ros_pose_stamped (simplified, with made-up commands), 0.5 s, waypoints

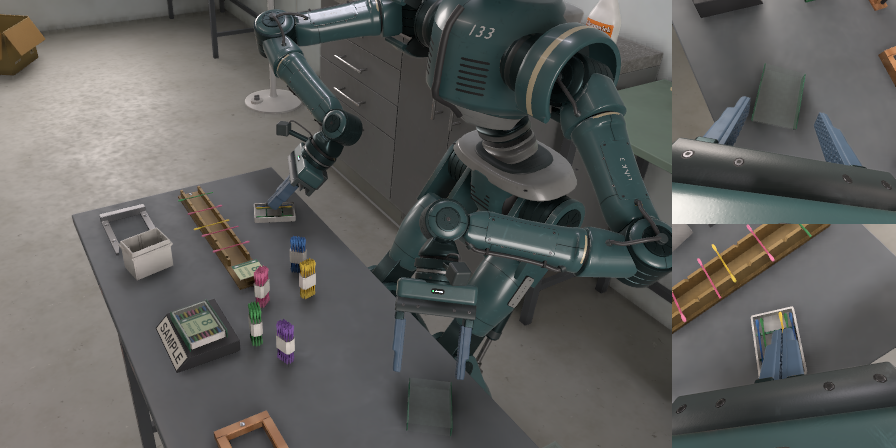R 458 -100 25, 59 -25 -77, -39 -92 0, 0. L 468 432 50, 40 50 -77, 81 -59 3, 78. Base. Camera 920 930 734, -42 -71 -56, -87 49 3
right_pose: {position: {x: 0.4579, y: -0.1000, z: 0.0254}, orientation: {x: 0.923, y: -0.186, z: 0.331, w: 0.067}}
right_gripper: {position: 0.0004}
left_pose: {position: {x: 0.4676, y: 0.4323, z: 0.0499}, orientation: {x: -0.837, y: -0.429, z: -0.309, w: 0.143}}
left_gripper: {position: 0.0775}
base: {forward: 0.0000, left: 0.0000, turn_left: 0.000}

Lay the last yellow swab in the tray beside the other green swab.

right_pose: {position: {x: 0.4589, y: -0.1000, z: 0.0275}, orientation: {x: 0.924, y: -0.185, z: 0.330, w: 0.064}}
right_gripper: {position: 0.0084}
left_pose: {position: {x: 0.4676, y: 0.4323, z: 0.0501}, orientation: {x: -0.837, y: -0.429, z: -0.309, w: 0.143}}
base: {forward: -0.0001, left: -0.0001, turn_left: 0.000}
